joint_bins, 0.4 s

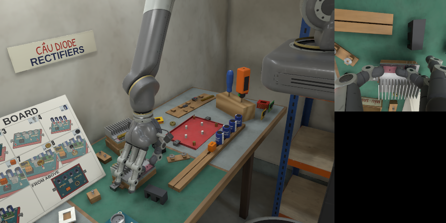R joints -15 60 27 108 -67 27 -9, 443 319 39, 0 5 -100, 3 100 5, 26, tips 0 -27 158, 30 100 174, 0 23 160, -30 100 174. Torso joints 911. Base. Camera -41 796 570, 56 -70 -44, -80 -60 -7

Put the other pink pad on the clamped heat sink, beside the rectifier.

127 129 127 127 128 127 129 19 128 128 128 128 128 128 128 128 128 128 128 128 128 128 128 128
